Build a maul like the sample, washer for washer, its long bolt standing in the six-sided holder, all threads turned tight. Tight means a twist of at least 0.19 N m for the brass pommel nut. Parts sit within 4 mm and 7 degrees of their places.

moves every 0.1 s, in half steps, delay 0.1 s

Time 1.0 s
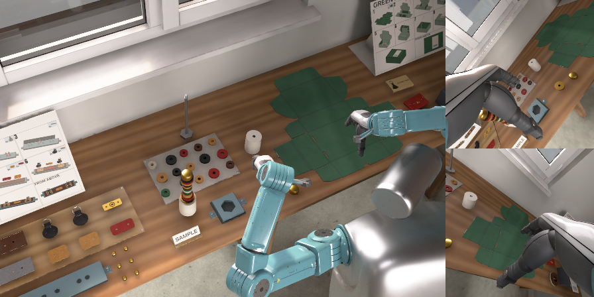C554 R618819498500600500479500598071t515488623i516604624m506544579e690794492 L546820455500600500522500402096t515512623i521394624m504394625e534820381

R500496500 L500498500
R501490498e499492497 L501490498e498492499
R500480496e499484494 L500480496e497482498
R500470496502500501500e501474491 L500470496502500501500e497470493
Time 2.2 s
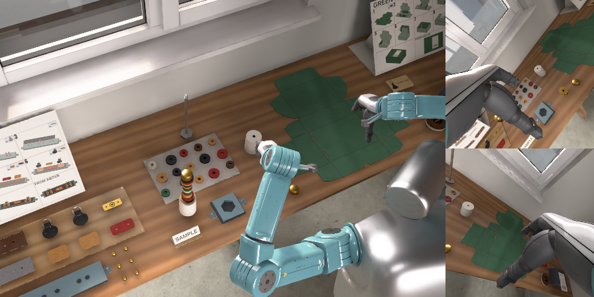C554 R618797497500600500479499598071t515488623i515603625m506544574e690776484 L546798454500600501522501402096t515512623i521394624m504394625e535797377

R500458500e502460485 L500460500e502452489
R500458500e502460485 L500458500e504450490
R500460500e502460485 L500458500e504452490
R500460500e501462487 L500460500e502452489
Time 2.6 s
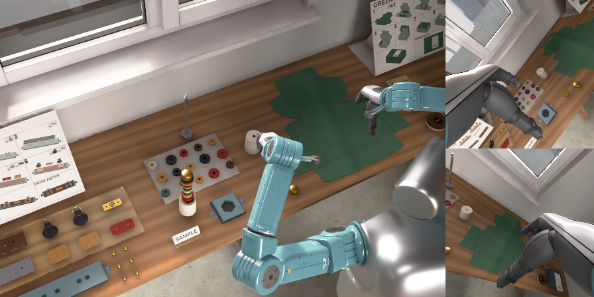C554 R618788497500600501478499598071t515488623i515603625m506544574e691767481 L546789454500600500522501402096t515512623i521394624m504394625e536786375

R500460500e501460487 L500458500e504450490
R499458502e502460485 L499458502e504450490
R499458502e501460484 L500458500e503450492
R499460502e501460487 L499460502e503452492
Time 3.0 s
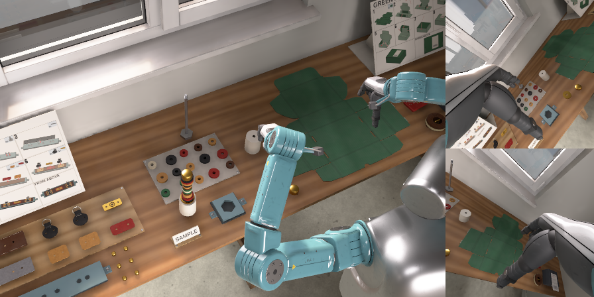C554 R618780497500600500479499598071t515488623i515603625m506544574e691761479 L546782454500600500522500402096t515512623i521394624m504394625e537777374

R500458500e501460487 L499458502e503450492
R500458500e500460486 L500458500e503450492
R500458500e500460486 L502458501e503450492
R499458502e500460486 L501456503e503450495
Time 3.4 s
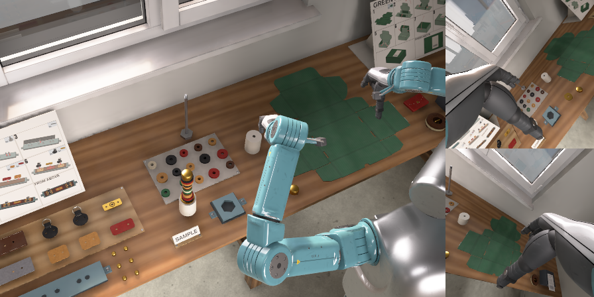C554 R618771497500600500479499598071t515488623i515603625m506544574e691752476 L546773454500600500522501402096t515512623i521394624m504394625e537767372

R501458503e499460487 L499458502e503452495
R501460503e499462487 L499460502e503452495
R499462502e499462487 L499462502e503454495
R499464502e499462487 L499462502e502454497
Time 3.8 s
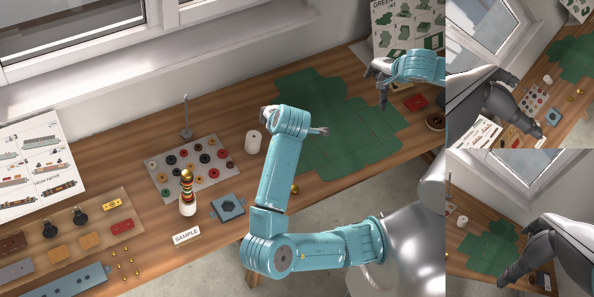C554 R618762497500600500479499598071t515488623i515603625m506544574e691742472 L546763455500600500522500402096t515512623i521394624m504394625e538754371

R499462502e498462489 L499460502e502454497
R501462503500500500500e499464490 L501464503e500454496
R501470503e502466494 L501472503e498460496
R499482502e502474497 L499482502498500499500e497472498
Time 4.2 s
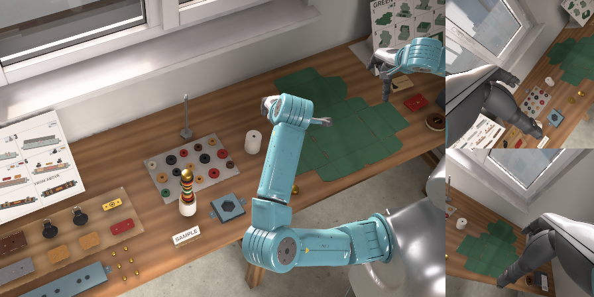C554 R618755498500600500478500598071t515488623i515603625m506544574e691736470 L546756455500600500522501402096t515512623i521394624m504394625e539746370

R499492502e501486498 L499490502e496486502
R501498503
hold
hold
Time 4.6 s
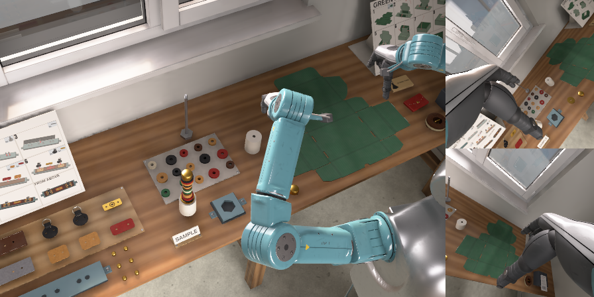C554 R618754498500600500479500598071t515488623i515603625m506544574e691733470 L546755455500600500522500402096t515512623i521394624m504394625e538743371

hold
L500498500
B501501503
B505505510
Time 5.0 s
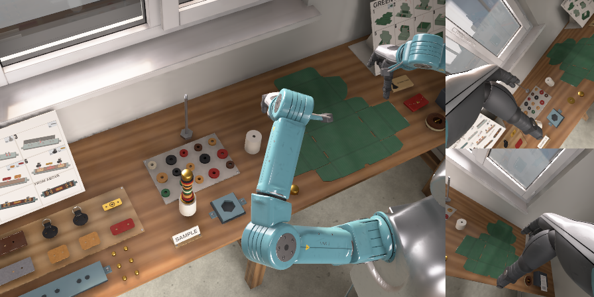C554 R617753498500600500478500598071t515488623i515603625m506544574e691733470 L546754455500600500522500402096t515512623i521394624m504394625e538742370

B511511521
R494500501498500499500 B517518533
B522524544
B526529553
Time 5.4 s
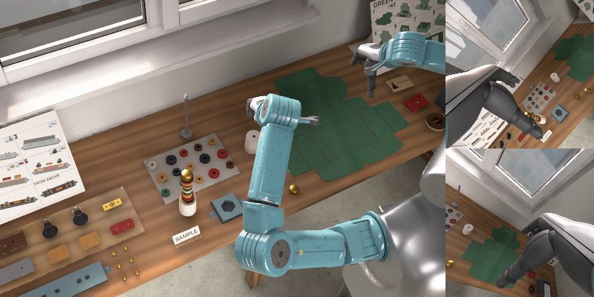C554 R599753499500600500469500595071t515488623i515603625m506544574e674733477 L532754449500600500531500405096t515512623i521394624m504394625e531743364

B529533561
B531536568
B534539573
B536541576
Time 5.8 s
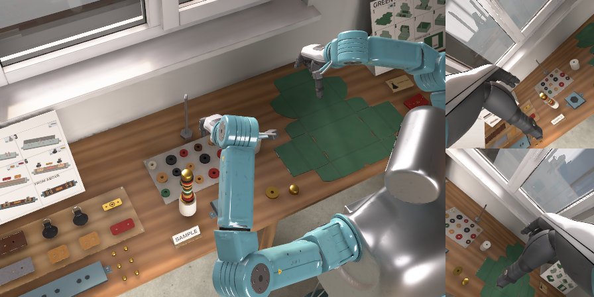C554 R559753493500600500451500587071t515488623i515603625m506544574e637733487 L504754431500600500549500413096t515512623i521394624m504394625e520743348

B536542577
B536542577
B535541575
B534539572
